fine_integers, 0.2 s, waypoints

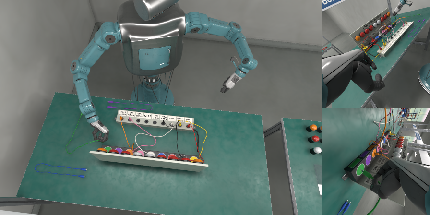R 558 -416 121, 69 -39 -62, 43 90 -9, 0, tips 19 39 107, 19 50 108, 7 45 63. L 370 398 189, -17 -20 -96, -77 64 0, 10, tips 18 -29 106, 18 -64 107, 7 -44 75. Base. Camera 919 -156 1293, -40 11 -91, 20 98 3
55796,-41576,12102,4531,22095,-3412,0,1903,3923,10698,1926,5038,10790,689,4512,6255,36977,39759,18908,12239,-26246,1639,977,1800,-2917,10613,1760,-6427,10746,659,-4360,7455,0,0,0

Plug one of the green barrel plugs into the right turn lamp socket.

58913,-40112,11804,4005,20664,-3560,0,2203,6423,8698,2526,2838,8790,689,4511,6266,37038,39721,18922,12238,-26246,1638,1022,1814,-2870,10680,1749,-6403,10744,657,-4365,7470,10,61,0
